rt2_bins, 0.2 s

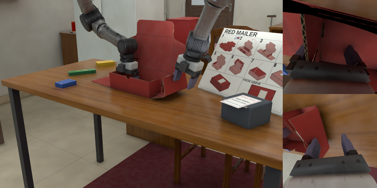R 303 -298 879, -8 29 -95, 23 -92 -30, 62. L 221 23 818, -2 5 -100, 25 -97 -5, 93. Base. Camera -450 -1162 1208, 51 80 -32, 84 -54 -1

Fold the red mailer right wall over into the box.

0 121 153 143 112 123 130 85 128 128 128 128 128 128 1 128 128 128
